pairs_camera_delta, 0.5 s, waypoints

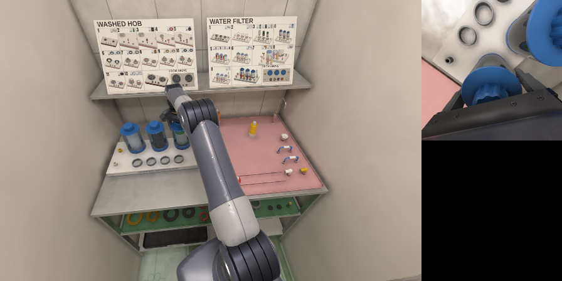R -159 -52 903, 0 71 70, -92 -27 28, 104. Base. Camera 738, 0 -71 -70

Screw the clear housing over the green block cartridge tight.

position x=+1 y=+0 z=-1 rotation rx=+0.3 ry=-23.8 rz=-23.4 | base forward=+0 left=+0 turn_left=+0.0
